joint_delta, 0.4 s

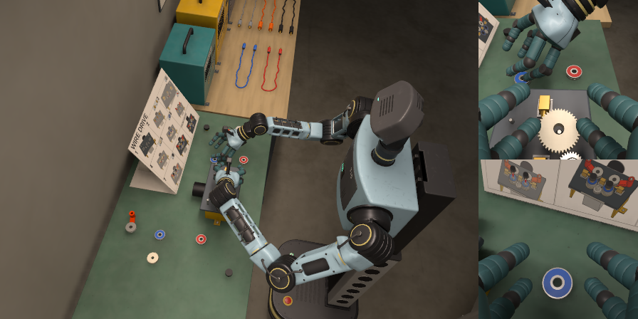R joints 5 24 -9 103 31 -55 82, 578 -226 68, 72 26 -65, 34 -94 0, 49, tips 19 -33 131, 19 33 131, -19 33 131, -19 -33 131. L joints 42 16 -47 85 80 -65 41, 497 -87 153, 1 -82 -57, -100 -1 0, 49, tips 19 33 131, 19 -32 131, -19 -24 131, -19 25 132. Torso joints 773. Base. Camera 408 704 1349, 4 -58 -82, -99 -16 6

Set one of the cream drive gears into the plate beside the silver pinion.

Rt500501500i500500500r500500500 L500498499497503497493500t500500500i500500500m500515495r500484496 B500500500
